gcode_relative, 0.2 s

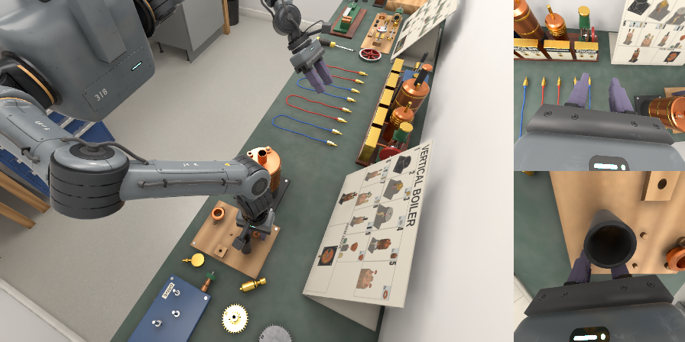R 548 -119 18, 0 0 -100, -98 -18 0, 35. L 567 309 258, 70 -12 -71, -17 -99 0, 38. Base. Camera 701 -378 779, -27 50 -82, 89 45 -2

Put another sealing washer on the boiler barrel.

T1 G91 G1 X0.0 Y0.3 Z-0.1 A0.0 B0.0 C0.0 S1.6
